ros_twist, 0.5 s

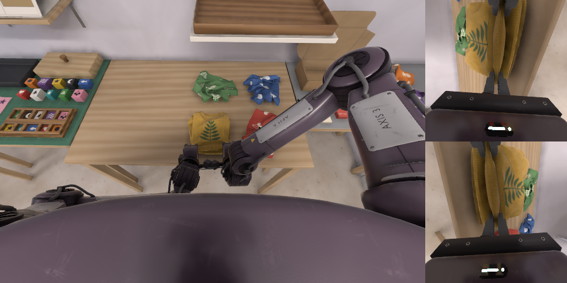R 419 -51 865, 76 12 -64, 64 3 77, 8. L 409 74 865, 77 -3 -64, -64 -3 -77, 7. Base. Head 0 62. Camera 119 0 1482, 47 0 -88, 0 -100 0

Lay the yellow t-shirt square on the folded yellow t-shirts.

right_twist: {linear: {x: 0.000, y: 0.001, z: 0.001}, angular: {x: 0.00, y: 0.01, z: 0.00}}
right_gripper: {position: 0.023}
left_twist: {linear: {x: 0.000, y: 0.000, z: 0.002}, angular: {x: 0.00, y: 0.00, z: 0.01}}
left_gripper: {position: 0.022}
cmd_vel: {linear: {x: 0.000, y: 0.000}, angular: {z: 0.000}}
head: {pan: 0.00, tilt: 0.00}
